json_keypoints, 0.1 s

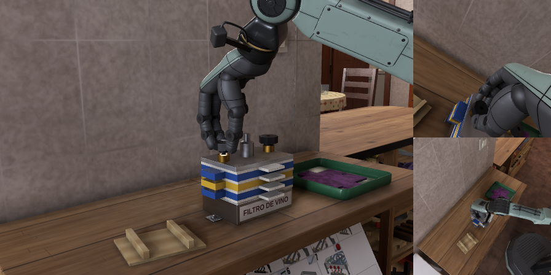R 441 446 140, 0 0 -100, 96 26 0, 25, tips 19 34 148, 31 79 150, 7 78 149, -14 52 68. Camera -241 657 286, 95 -25 -19, -26 -96 -3
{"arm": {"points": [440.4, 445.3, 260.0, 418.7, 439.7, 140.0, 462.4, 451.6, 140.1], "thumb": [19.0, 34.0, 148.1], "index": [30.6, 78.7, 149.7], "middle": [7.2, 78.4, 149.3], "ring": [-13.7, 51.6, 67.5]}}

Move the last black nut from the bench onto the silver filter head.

{"arm": {"points": [440.4, 445.4, 260.9, 424.8, 441.4, 140.9, 456.3, 450.2, 140.9], "thumb": [19.0, 33.0, 148.1], "index": [30.6, 79.7, 149.7], "middle": [7.2, 79.4, 149.3], "ring": [-13.7, 51.7, 67.6]}}
